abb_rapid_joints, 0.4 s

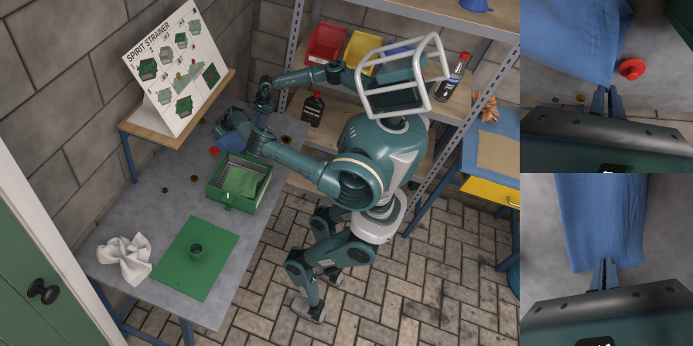R joints 80 27 -105 56 -80 64 -68, 591 -212 15, 3 11 -99, 100 8 4, 3. L joints 89 0 -123 50 89 -44 50, 664 18 62, 46 -7 -88, 15 99 0, 8. Torso joints 406. Base. Camera -6 985 1228, 27 -59 -76, -86 -51 9
T_ROB_R: MoveAbsJ [80.4,27.2,-105.5,55.7,-80.4,64.2,-68.1], vmax, fine, tool0;
T_ROB_R: g_MoveTo 2.8;
T_ROB_L: MoveAbsJ [89.2,0.5,-122.9,50.2,88.6,-44.0,50.3], vmax, fine, tool0;
T_ROB_L: g_MoveTo 8.4;
Set_torso [406.0];
Set_base [0.0,0.0,0.0];

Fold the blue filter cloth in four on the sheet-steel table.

T_ROB_R: MoveAbsJ [80.1,27.1,-105.5,55.4,-80.5,63.9,-68.3], vmax, fine, tool0;
T_ROB_R: g_MoveTo 6.4;
T_ROB_L: MoveAbsJ [89.3,1.1,-122.1,50.7,88.0,-44.5,50.2], vmax, fine, tool0;
T_ROB_L: g_MoveTo 0.0;
